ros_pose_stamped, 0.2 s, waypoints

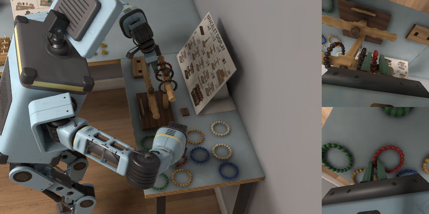R 463 -295 13, 0 0 -100, 60 80 0, 12. L 494 87 201, 26 -4 -97, 11 99 -1, 22. Base. Camera 92 -1253 1481, 21 64 -74, 96 -29 1
right_pose: {position: {x: 0.4630, y: -0.2952, z: 0.0127}, orientation: {x: -0.313, y: -0.950, z: -0.001, w: 0.001}}
right_gripper: {position: 0.0116}
left_pose: {position: {x: 0.4935, y: 0.0874, z: 0.2012}, orientation: {x: 0.052, y: 0.990, z: -0.012, w: 0.131}}
left_gripper: {position: 0.0223}
base: {forward: 0.0000, left: 0.0000, turn_left: 0.000}

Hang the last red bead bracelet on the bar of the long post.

right_pose: {position: {x: 0.4630, y: -0.2951, z: 0.0137}, orientation: {x: -0.313, y: -0.950, z: -0.001, w: 0.000}}
right_gripper: {position: 0.0065}
left_pose: {position: {x: 0.4931, y: 0.0876, z: 0.2017}, orientation: {x: 0.051, y: 0.990, z: -0.012, w: 0.131}}
base: {forward: 0.0000, left: -0.0001, turn_left: 0.000}
